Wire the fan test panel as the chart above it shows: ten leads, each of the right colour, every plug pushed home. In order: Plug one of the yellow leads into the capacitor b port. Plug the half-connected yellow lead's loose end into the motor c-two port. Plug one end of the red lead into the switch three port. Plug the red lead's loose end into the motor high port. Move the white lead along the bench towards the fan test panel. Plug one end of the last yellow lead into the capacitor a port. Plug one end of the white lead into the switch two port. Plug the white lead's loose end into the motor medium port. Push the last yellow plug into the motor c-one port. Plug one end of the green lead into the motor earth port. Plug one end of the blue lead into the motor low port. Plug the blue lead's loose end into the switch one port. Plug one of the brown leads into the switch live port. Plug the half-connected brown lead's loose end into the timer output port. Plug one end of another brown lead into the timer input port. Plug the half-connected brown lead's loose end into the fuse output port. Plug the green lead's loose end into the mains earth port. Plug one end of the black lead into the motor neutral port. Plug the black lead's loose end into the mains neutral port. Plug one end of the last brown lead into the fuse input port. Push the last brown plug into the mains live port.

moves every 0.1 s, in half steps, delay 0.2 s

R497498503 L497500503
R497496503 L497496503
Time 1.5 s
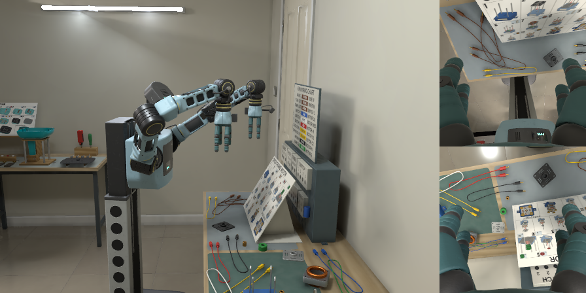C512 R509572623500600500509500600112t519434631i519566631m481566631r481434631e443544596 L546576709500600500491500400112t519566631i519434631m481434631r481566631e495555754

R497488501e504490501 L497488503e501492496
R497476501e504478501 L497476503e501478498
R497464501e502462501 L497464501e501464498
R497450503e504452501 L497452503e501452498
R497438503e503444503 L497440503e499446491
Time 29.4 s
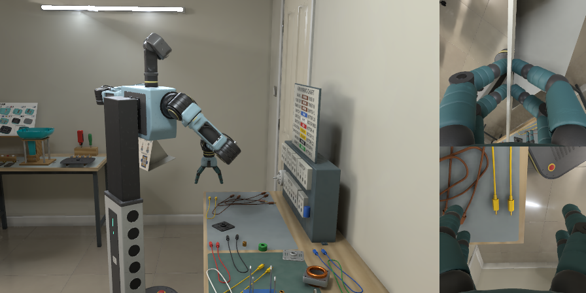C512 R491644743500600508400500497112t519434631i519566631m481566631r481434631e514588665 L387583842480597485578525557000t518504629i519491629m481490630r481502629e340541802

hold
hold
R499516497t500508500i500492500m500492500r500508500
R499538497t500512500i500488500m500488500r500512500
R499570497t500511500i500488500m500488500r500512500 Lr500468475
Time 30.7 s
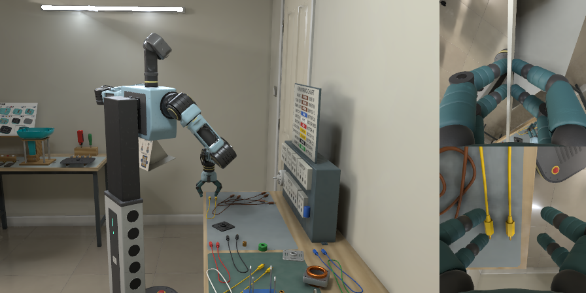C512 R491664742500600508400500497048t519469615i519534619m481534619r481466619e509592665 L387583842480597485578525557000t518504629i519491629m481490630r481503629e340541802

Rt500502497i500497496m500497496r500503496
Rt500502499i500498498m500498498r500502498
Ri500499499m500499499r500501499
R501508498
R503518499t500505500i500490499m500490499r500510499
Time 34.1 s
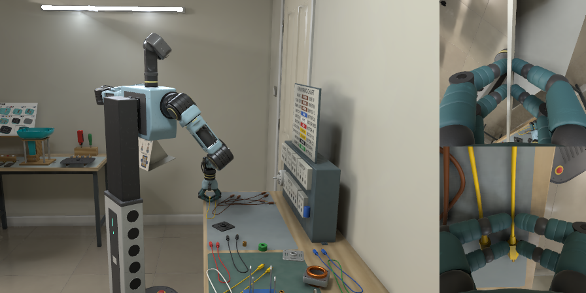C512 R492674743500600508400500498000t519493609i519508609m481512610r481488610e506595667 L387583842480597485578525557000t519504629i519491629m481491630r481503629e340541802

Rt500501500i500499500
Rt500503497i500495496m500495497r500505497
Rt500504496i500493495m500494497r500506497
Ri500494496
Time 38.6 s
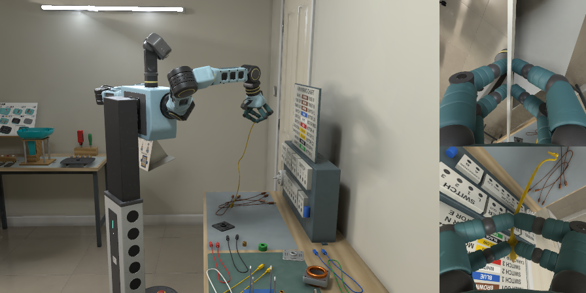C512 R548549664525592530423500564000t519495609i519507609m481509608r481490608e473510603 L387583842480597485578525557000t519504629i519491629m481491630r481503629e340541802

R489410541508510495500
R493414530507510494500
R497422526507508494500
R491432529506508496500
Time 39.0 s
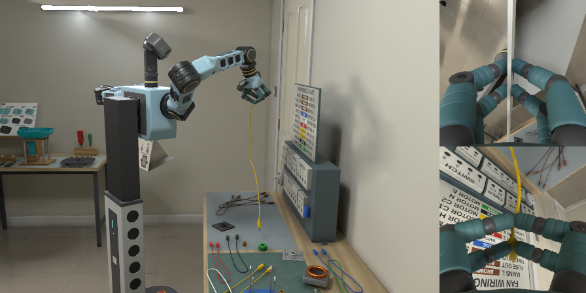C512 R546532671530590531428500569000t519495609i519507609m481509608r481490608e475506606 L387583842480597485578525557000t519504629i519491629m481491630r481503629e340541802

R487446534506506496500
R482464538
R479480533
R482492525
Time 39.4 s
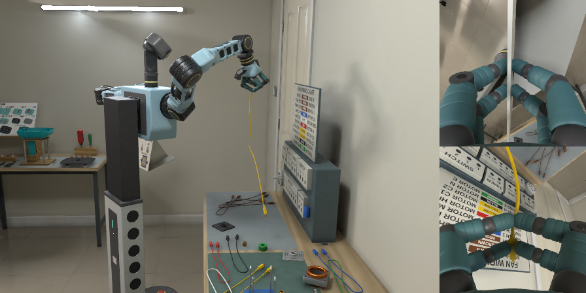C512 R545522676534588532431500572000t519495609i519507609m481509608r481490608e475501609 L387583842480597485578525557000t519504629i519491629m481491630r481503629e340541802

R488498515
R493500506502500501500
hold
hold
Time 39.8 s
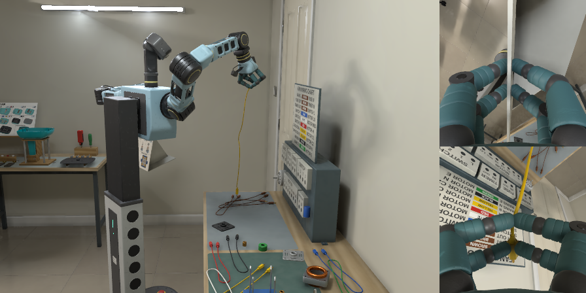C512 R542520681535588533431500573000t519495609i519507609m481509608r481490608e475499610 L387583842480597485578525557000t519504629i519491629m481491630r481503629e340541802

hold
R500512496
R500530496
R500564496
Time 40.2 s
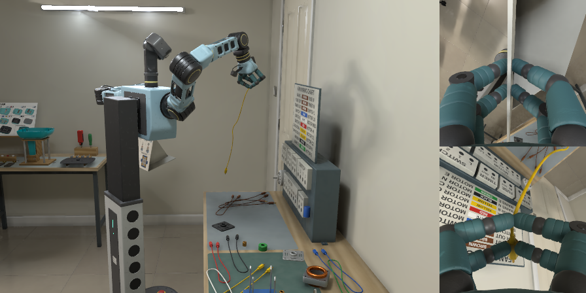C512 R542520681535588533431500573000t519495609i519507609m481509608r481490608e475500610 L387583842480597485578525557000t519504629i519491629m481491630r481503629e340541802

R500598496
R503630491497504503500
R509650482493508508500
R522648463485518518500e516500504
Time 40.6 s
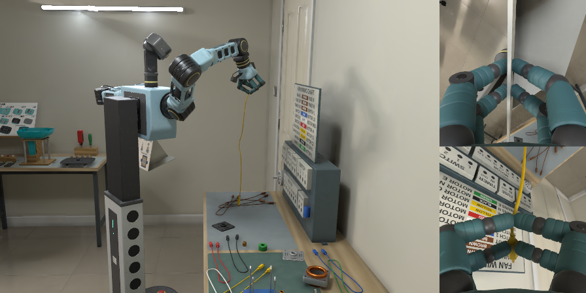C512 R542531681535588533431500573000t519495609i519507609m481509608r481490608e474504607 L387583842480597485578525557000t519504629i519491629m481491630r481503629e340541802

R535638447477530528500e540484519
R549620431471540538500e566474535 Lt499483491i500535471
R556612425469544544500
R552618428474542541500
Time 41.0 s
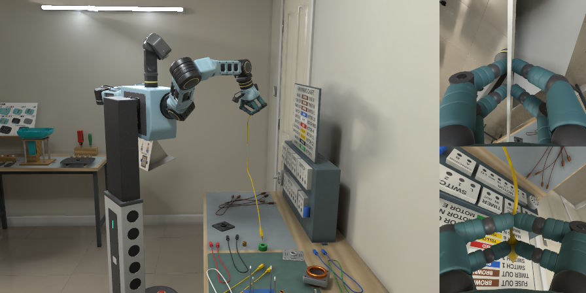C512 R546554675528593523439499579000t519495609i519507609m481509608r481490608e479503609 L387583842480597485578525557000t519504629i519491629m481491630r481503629e340541802

R543632437479536533500
R520648441488534521500
R498658442493532512500
R481660437496534505500
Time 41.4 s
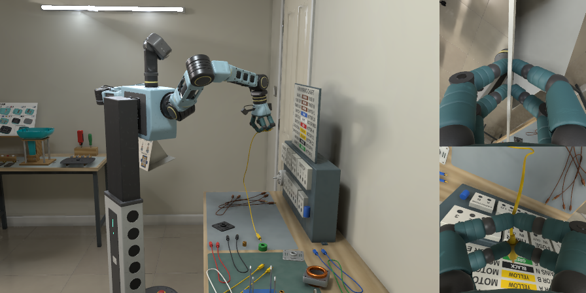C512 R554573665510599506458499591000t519495609i519507609m481509608r481490608e492503614 L388583842480597485578525557000t518504629i519491629m481491630r481503629e340541802

R473660435497536503500i500489492
R477660436497536501500r500509494
R489660438497534501500
R509664448499530502500
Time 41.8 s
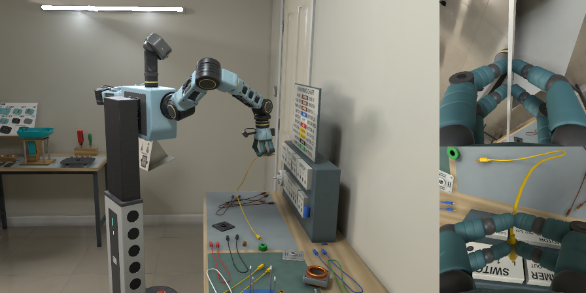C512 R551599655506600502476499597000t519495609i519507610m481509608r481490608e497506614 L387583842480597485578525557000t518504629i519491629m481491630r481503629e340541802

R531664456500524500500
R559662473500516500500
R581654483499510497500
R598638494
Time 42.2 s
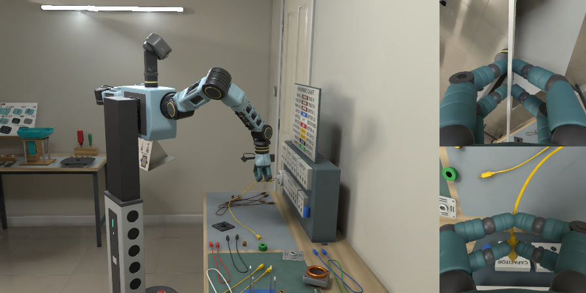C512 R553625648505600501491499600000t519495609i519507610m481509608r481490608e507522614 L388583842480597485578525557000t518504629i519491629m481491630r481503629e340541802

R604618496
R592582498e508672537
R575548500
R549522501
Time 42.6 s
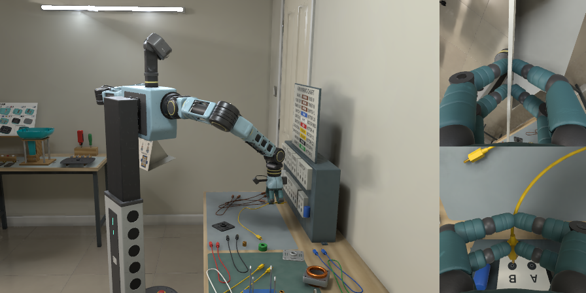C512 R569646647504600502493499600000t519495609i519507610m481509608r481490608e510555615 L388583842480597485578525557000t518504629i519491629m481491630r481503629e340541802

hold
hold
hold
hold
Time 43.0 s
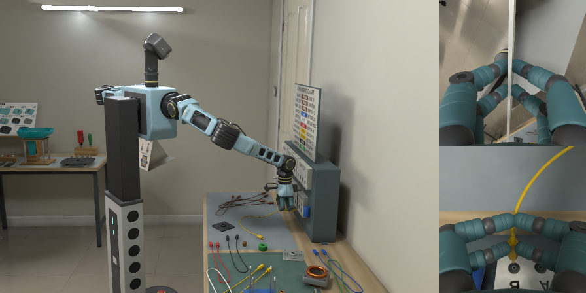C512 R577650648505600501494500600000t519495609i519507610m481509608r481490608e511562619 L388583842480597485578525557000t518504629i519491629m481491630r481503629e340540802

hold
R500500500500502500500
R501500503
R506502502
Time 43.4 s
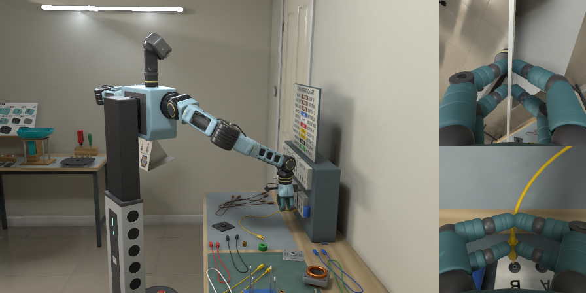C512 R577650648506600500494500600000t519495609i519507610m481509608r481490608e511563619 L388583842480597485578525557000t518504629i519491629m481491630r481503629e340540802

R510502502500502500500
R513502500
R513500500
R513498499
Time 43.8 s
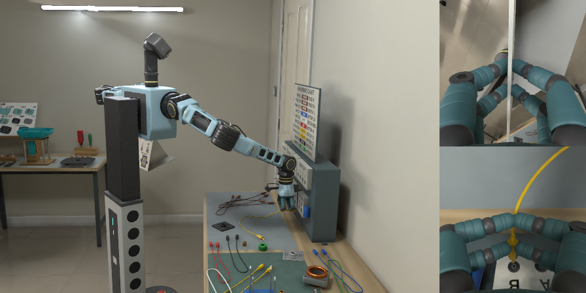C512 R578651648505600500495500600000t519495609i519507610m481509608r481490608e512564621 L388583842480597485578525557000t518504629i519491629m481491630r481503629e340540802

R513500499
R515500499
R515498499
R515498499
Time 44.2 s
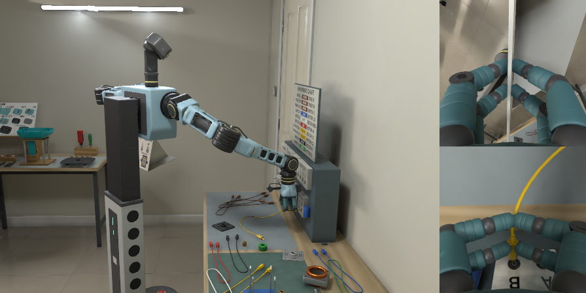C512 R581651648505600500495500600000t519495609i519507610m481509608r481490608e512566623 L388583842480597485578525557000t518504629i519491629m481491630r481503629e340540802

R515498499
R517500500
R517500500
R517500500m500491494
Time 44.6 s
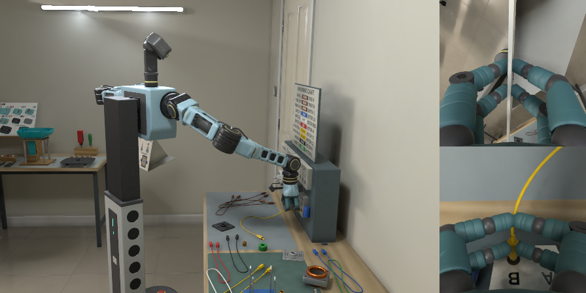C512 R583651648505600500495500600000t519495609i519507610m481510608r481491608e513567625 L387583842480597485578525557000t518504629i519491629m481491630r481503629e340540802

R520500499 Lt501483490
R520500499
hold
hold
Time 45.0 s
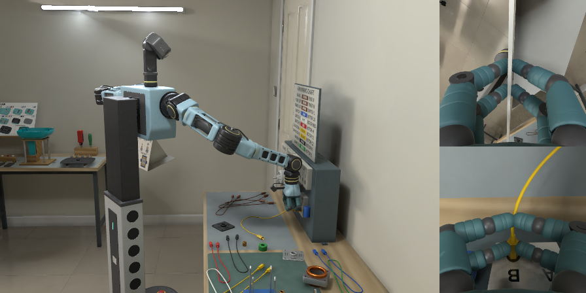C512 R585651649505600500495500600000t519495609i519507610m481510608r481491608e514569627 L387583842480597485578525557000t518504629i519491629m481491630r481503629e340540802

hold
hold
R503500497r500508494
R495498496t500502497i500494495m500495496r500505496
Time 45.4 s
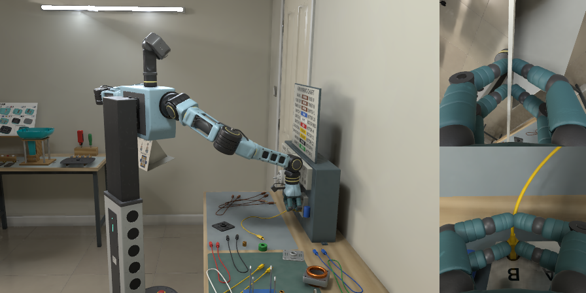C512 R585651649505600500495500600000t519495609i519507610m481510608r481491608e514569627 L387583842480597485578525557000t519504629i519491629m481491630r481503629e340540802

R494498498t500495499i500502498m500501499r500498499
R494496498t500490500i500508500m500506501r500494501
R494482498t500490501i500510501m500507501r500493501
R486466497i500508501r500494501
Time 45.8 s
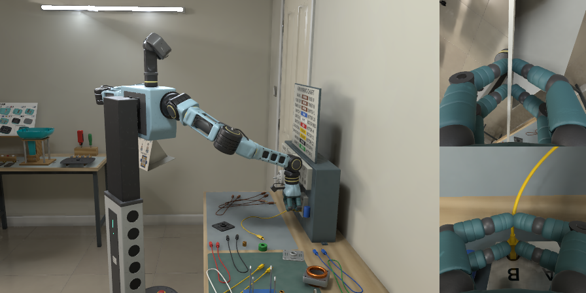C512 R585651649506600500495500600000t519493608i519507608m481510608r481489608e514568625 L388583842480597485578525557000t519504629i519491629m481491630r481503629e340540802

R455456494t500497500i500504500r500497500
R416454490500502500500t500495500i500506500m500505500r500495500
R375460487t500492500i500508500m500507500r500493500
R347468481501506503500
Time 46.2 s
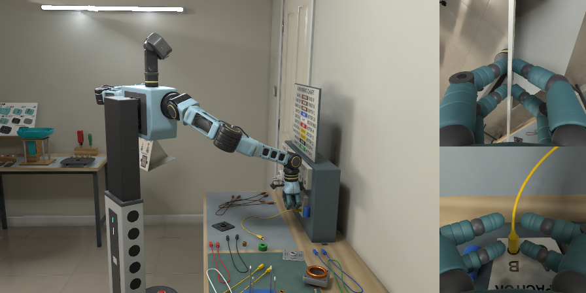C512 R581646648506600500496500600016t519484609i519516609m481517609r481483609e512560619 L388583842480597485578525557000t519504629i519491629m481491630r481503629e340540802

R340472460500516504500e490302486
R352470432502532505500e488316510
R383466401503550503500e477348517
R415460379501562503500
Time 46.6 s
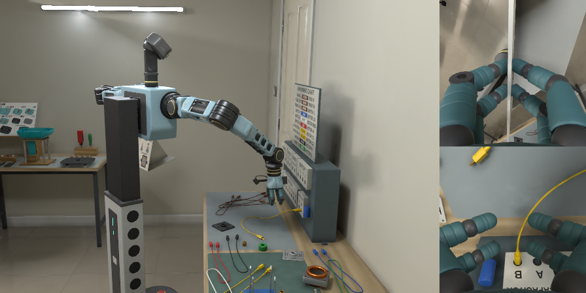C512 R560641644508600499500501600031t519476610i519523610m481523609r481477609e509530613 L387583842480597485578525557000t519504629i519491629m481491630r481503629e340541802

R445458366502568501500
R464456361500572500500
R478456359500572500500
R484458360498572499500
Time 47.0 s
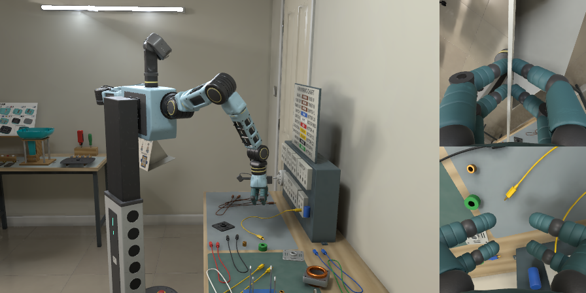C512 R546635627507600498531500595032t519476610i519524610m481523609r481477609e504514615 L388583842480597485578525557000t519504629i519491629m481491630r481503629e340541802

R488460365498568499500
R491464375498564499500
R493468397498552499500
R495476421498540499500
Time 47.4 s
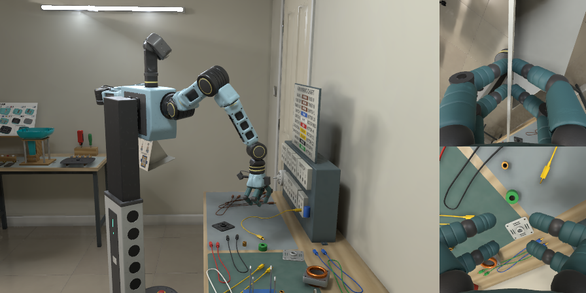C512 R544628605506600495565500576032t519476610i519524610m481523609r481477609e497510612 L388583842480597485578525557000t519504629i519491629m481491630r481503629e340541802

R497486452500524500500
hold
hold
hold
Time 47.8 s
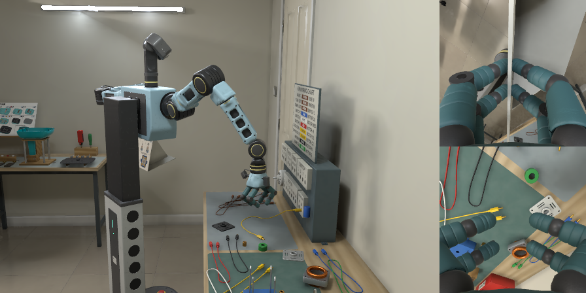C512 R543624593505600494580500560032t519476610i519524610m481523609r481477609e495510611 L388583842480597485578525557000t519504629i519491629m481491630r481503629e340541802

hold
hold
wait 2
R500500500
hold
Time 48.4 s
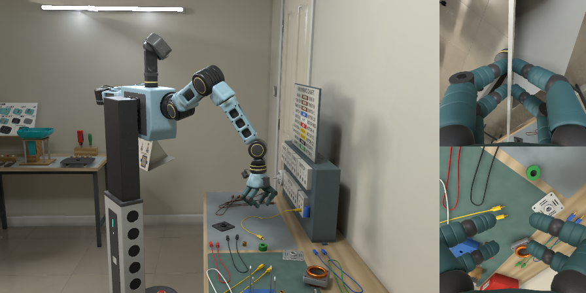C512 R543624592505600494581500559032t519476610i519524610m481523609r481477609e495510611 L388583842480597485578525557000t519504629i519491629m481491630r481503629e340541802

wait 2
B502503500
B508512501
B517524503
B525536504
B530544505
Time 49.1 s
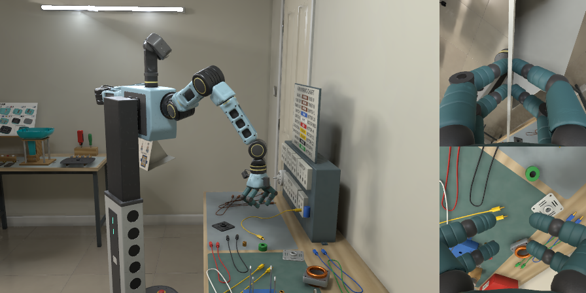C512 R543625595505600495580499559032t519476610i519524610m481523609r481477609e495510617 L387582844480597486578525558000t519504629i519491629m481491630r481503629e340541808

B533548505
B533547505
B530543504
R500504489500500500500 B524535503
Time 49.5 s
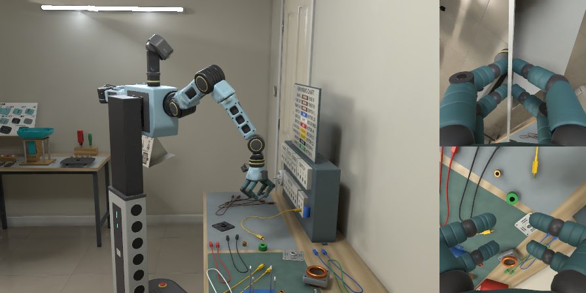C512 R544624622505600494580500561032t519476610i519524610m481523609r481477609e496510642 L384584869480597484577525558000t519504629i519491629m481491630r481503630e338541830

B517524502
R500504489 B508511502
hold
hold
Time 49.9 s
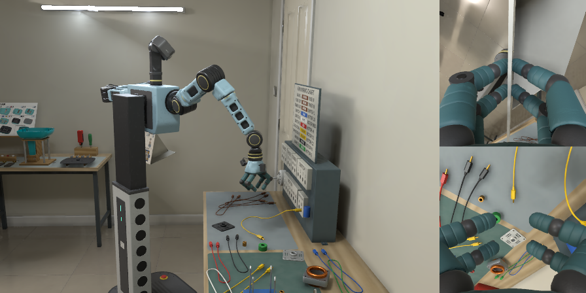C512 R544624639505600493579500561032t519476610i519524610m481523609r481477609e496510655 L382584885480597484577525559000t519504629i519491629m481491630r481503630e336541842

hold
hold
hold
hold
